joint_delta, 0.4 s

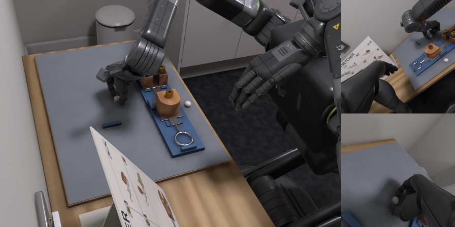R joints 133 16 -119 87 93 -99 132, 572 -144 27, 0 0 -100, 33 -94 0, 16, tips 15 25 124, 15 69 126, 6 44 74, -10 40 66, -22 39 59. L joints 138 35 -59 130 109 -114 99, 310 107 208, 0 0 -100, -100 0 0, 96, tips 15 12 123, 21 -106 124, 4 -106 125, -13 -107 122, -28 -104 102. Torso joints 143. Camera 715 605 718, -27 -66 -70, -95 30 9

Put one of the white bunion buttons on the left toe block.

R500500500500500500500491t500505500i500493500m500500500r500500499l500500500
